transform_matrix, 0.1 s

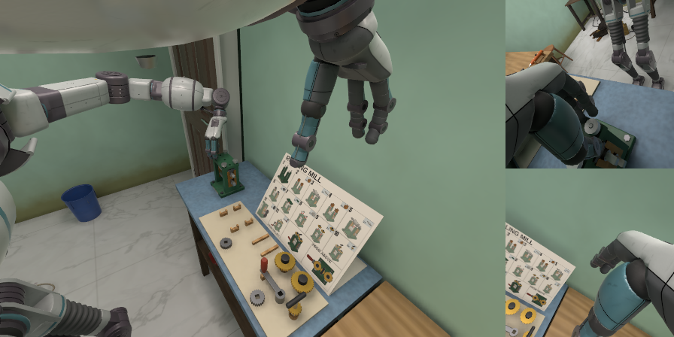R 579 -381 566, 0 0 -100, 100 0 0, 119, tips 21 -14 152, 30 130 154, 6 130 155. L 678 320 184, 0 -2 -100, 64 76 -1, 33, tips 21 -31 154, 34 -84 155, 9 -85 154. Camera 311 -566 721, 46 70 -56, 83 -55 -1
right matrix: -0.001 1.000 0.003 0.579 1.000 0.001 -0.002 -0.381 -0.002 0.003 -1.000 0.566; gripper: 0.119; thumb: 0.021 -0.014 0.152; index: 0.030 0.130 0.154; middle: 0.006 0.130 0.155
left matrix: -0.764 0.645 0.001 0.678 0.645 0.764 -0.015 0.320 -0.011 -0.011 -1.000 0.184; gripper: 0.033; thumb: 0.021 -0.031 0.154; index: 0.034 -0.084 0.155; middle: 0.009 -0.085 0.154

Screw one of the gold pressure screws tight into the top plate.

left matrix: -0.762 0.648 0.002 0.677 0.648 0.762 -0.011 0.319 -0.009 -0.007 -1.000 0.190; gripper: 0.032; thumb: 0.022 -0.032 0.154; middle: 0.009 -0.084 0.154
